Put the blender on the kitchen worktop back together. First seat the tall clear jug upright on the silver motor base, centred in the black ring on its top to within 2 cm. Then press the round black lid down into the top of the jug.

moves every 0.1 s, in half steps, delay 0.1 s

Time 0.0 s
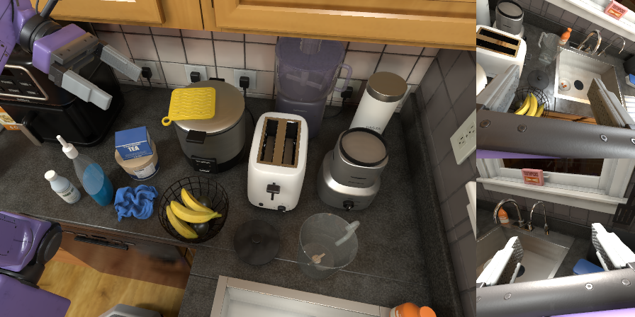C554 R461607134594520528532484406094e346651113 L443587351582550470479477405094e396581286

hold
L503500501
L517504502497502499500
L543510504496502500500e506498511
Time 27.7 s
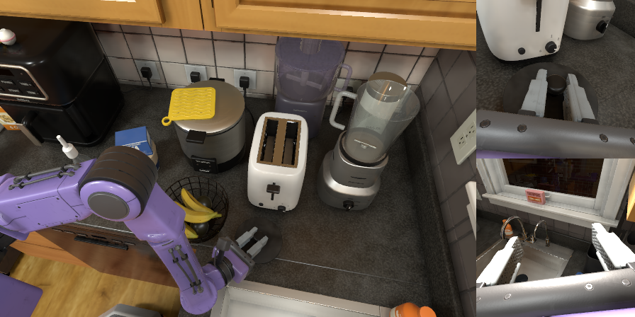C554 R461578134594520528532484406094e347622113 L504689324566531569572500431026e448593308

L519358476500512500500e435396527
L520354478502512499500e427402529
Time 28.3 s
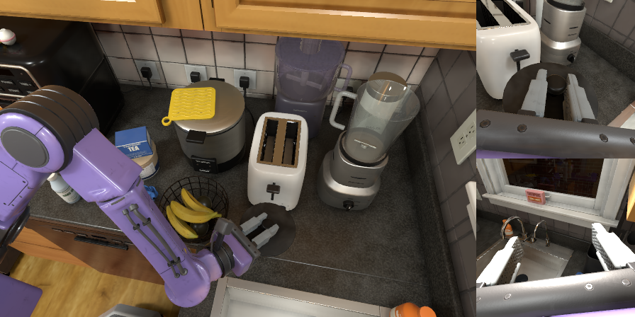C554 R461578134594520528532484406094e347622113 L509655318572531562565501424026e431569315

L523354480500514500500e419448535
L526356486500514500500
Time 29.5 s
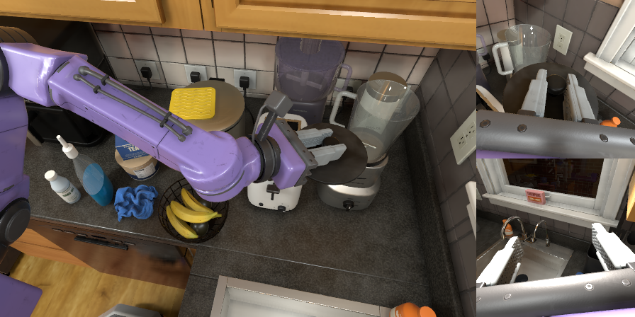C554 R461578134594520528532484406094e347622113 L534598331586532540542500409026e411563339

L584502607501514497500
L572506595499512498500
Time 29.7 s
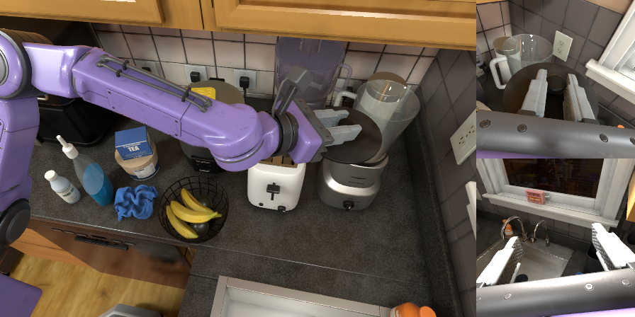C554 R461578134594520528532484406094e347622113 L542597340588531536538501408026e414567342

L560506577499510498500
L545504557
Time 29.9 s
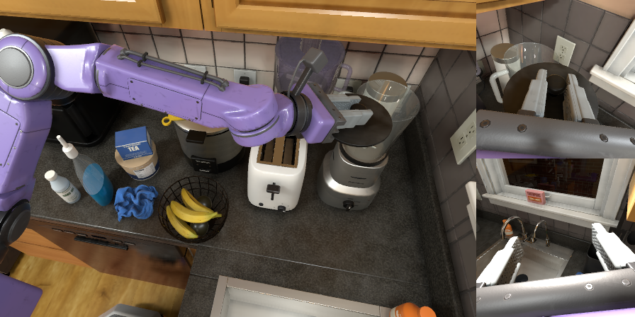C554 R461578134594520528532484406094e347622113 L548597348589531533534500406026e417571345

L528504535
L513502516502502499500
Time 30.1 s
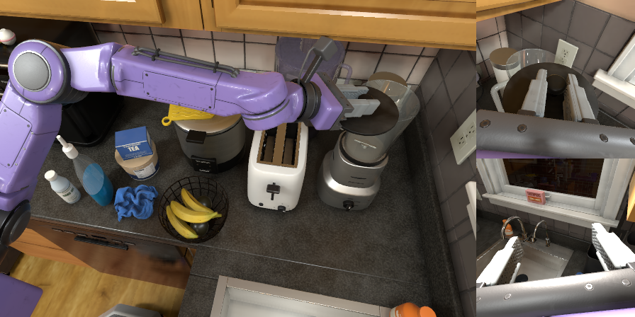C554 R461577134594520528532484406094e347622113 L553598354590531531532500405026e420575346

hold
hold
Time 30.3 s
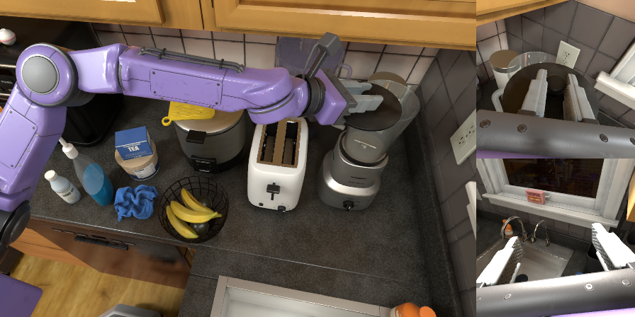C554 R461578134594520528532484406094e347622113 L554598356590531530532500405026e421576346

hold
L513502511
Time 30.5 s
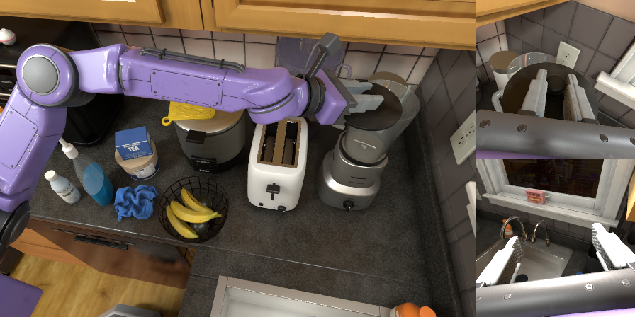C554 R461578134594520528532484406094e347622113 L555598356590530530531500405026e421576346

L528504521
L551506538
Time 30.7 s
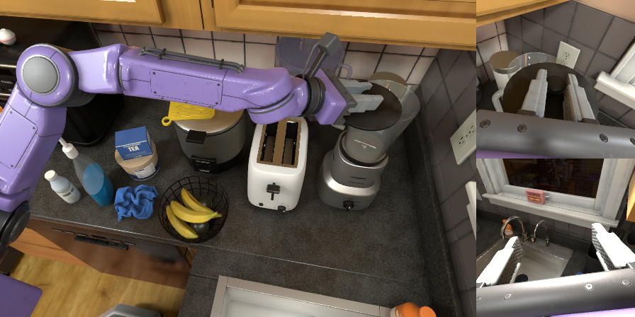C554 R461578134594520528532484406094e347622113 L555598356590530530531500405026e421576346

L565506549
L573506554500500500500
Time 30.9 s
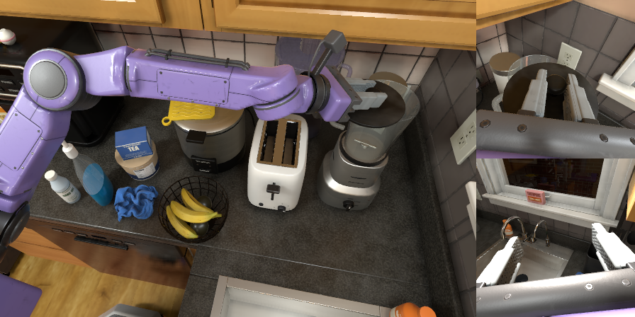C554 R461577134594520528532484406094e347622113 L558598358590531530531500405026e425578345

L569506551
L556510544
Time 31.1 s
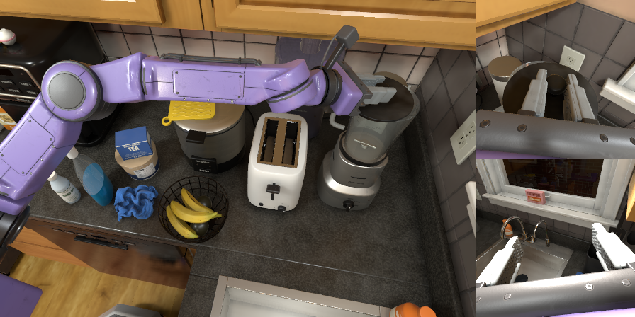C554 R461578134594520528532484406094e347622113 L564599363590531530531501405026e430583343

L542514534
L526520522
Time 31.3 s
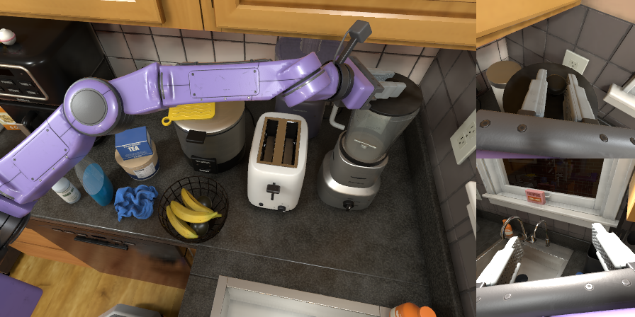C554 R461578134594520528532484406094e347622113 L569600366590531530531500405026e436589340

L513522511
L506522506
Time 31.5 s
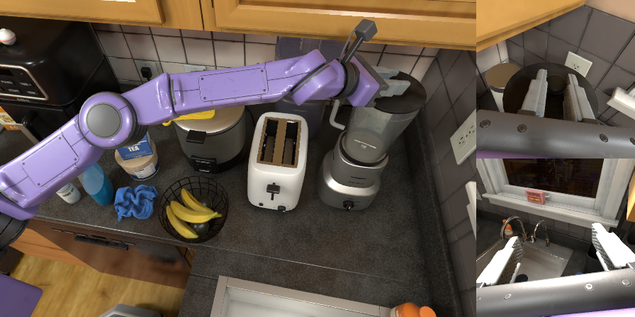C554 R461578134594520528532484406094e347622113 L572601369590531530531500405026e440594338

L501518502
L498514501
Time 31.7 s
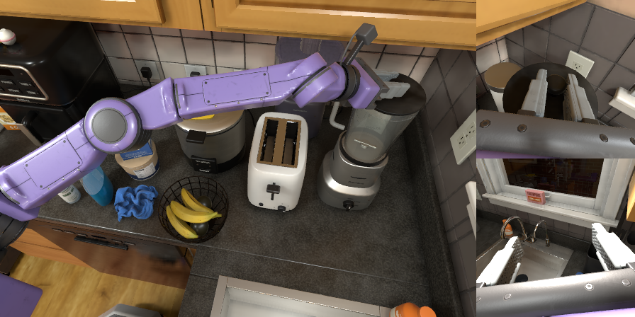C554 R461578134594520528532484406094e347622113 L573603369590531530531500405026e441596337

L498514501
L500516500499500503500
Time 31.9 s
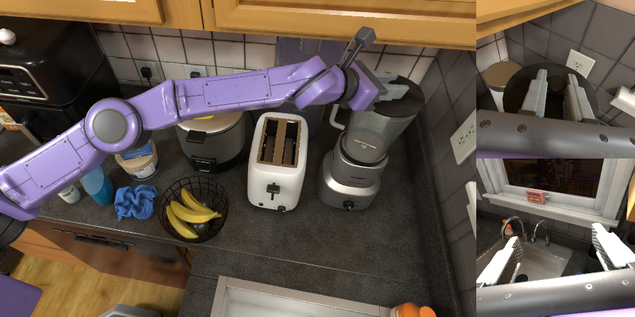C554 R461578134594520528532484406094e347622113 L573605369590531530531501405026e441596338

L503520501
L505526502498500505500
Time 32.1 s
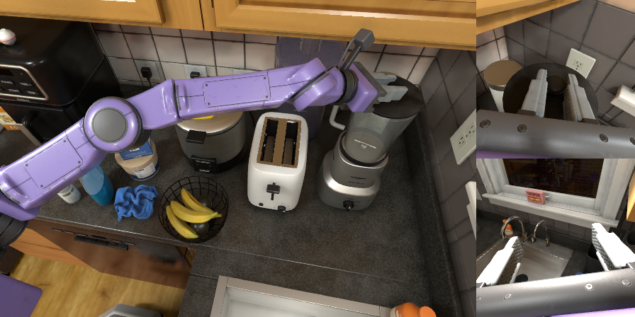C554 R461578134594520528532484406094e347622113 L572605369590531530531500405026e441596338

L506534503497500506500
L509538504497500506500
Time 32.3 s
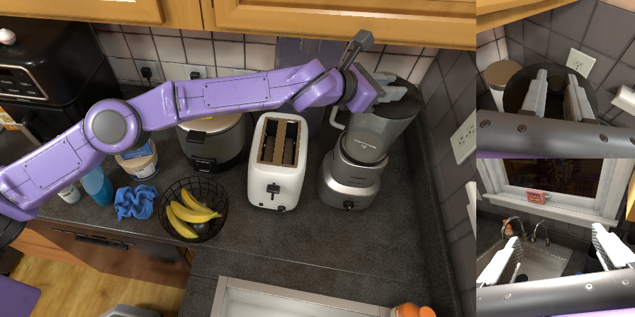C554 R460577134594520528532484406094e347622113 L572606369590531530531501405026e441597338

L509540504497500506500
L509546504498500508500
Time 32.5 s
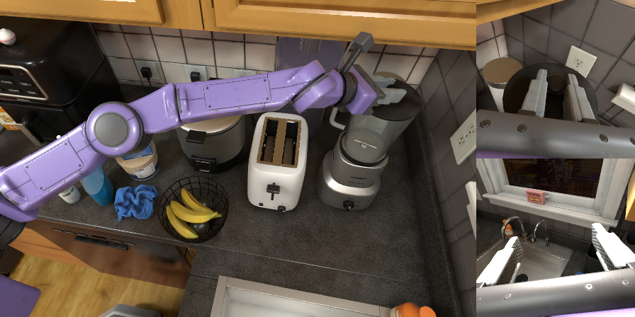C554 R460577134594520528532484406094e347622113 L573607369590532530531500405026e442598337

L513554507497500511500
hold
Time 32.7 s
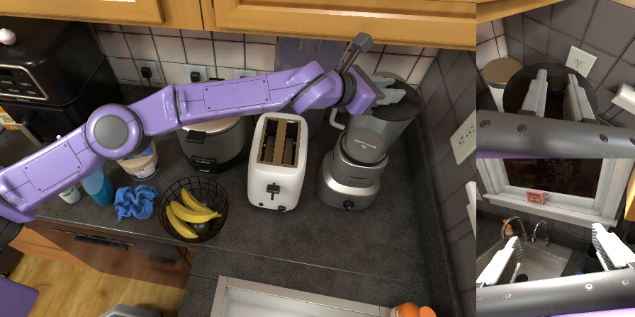C554 R459577133594519528531484406094e347622113 L572607369590531530531500405026e442599337

L513556507
hold
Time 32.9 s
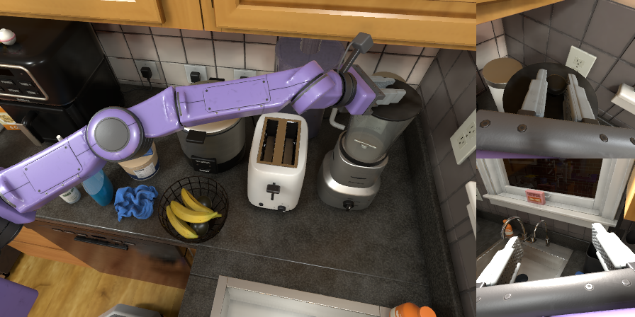C554 R459577133594519528531484406094e347622113 L572607369590531530531500405026e443600336

L515556506
hold
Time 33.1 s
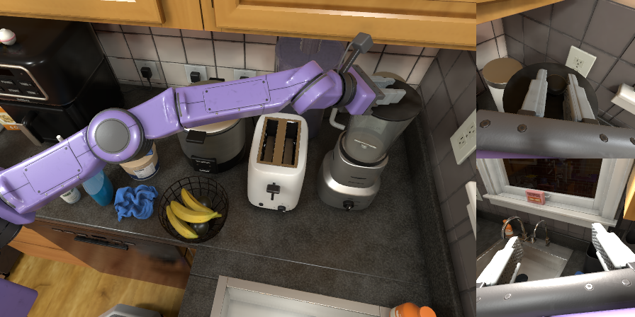C554 R459577133594519528531484406094e346622113 L572607369590531530531500405026e443600336

hold
hold
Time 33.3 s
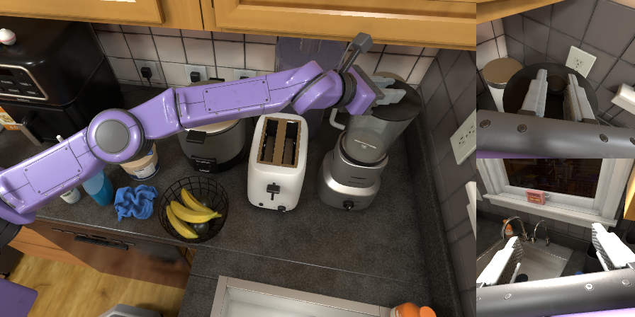C554 R459577133594519528532484406094e347622113 L572607369590531530531500405026e443600336

L512542505498500508500
L509530504
L506516503500500504500
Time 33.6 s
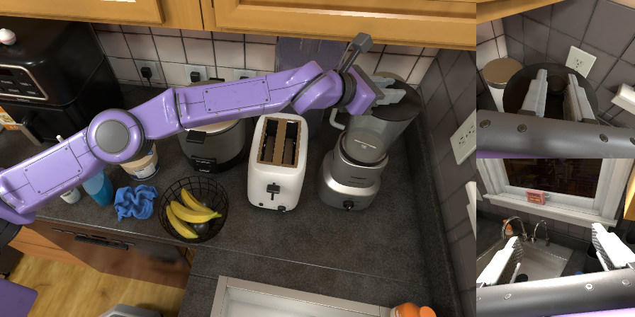C554 R459577133594519528532484406094e347622113 L572607369590531530531500405026e443600336

L501506502499500503500
L501502502500500500500
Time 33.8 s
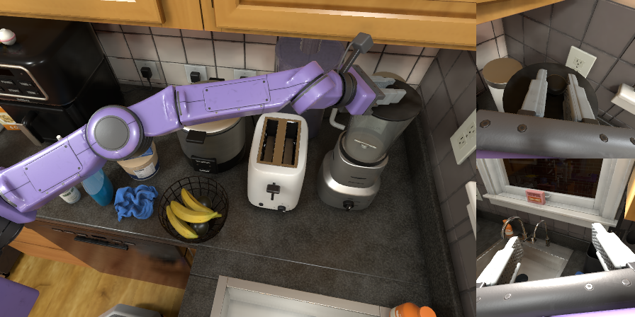C554 R460577133594519528532484406094e347622113 L572607369590531530531500405026e442599337

L501498502
hold
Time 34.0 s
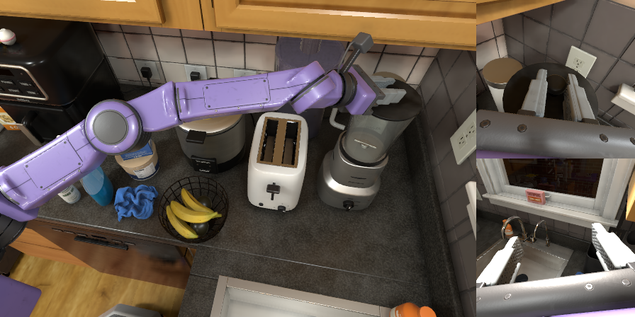C554 R461578134594520528532484406094e347622113 L572607369590531530531500405026e441597338

hold
L500498500500500500539
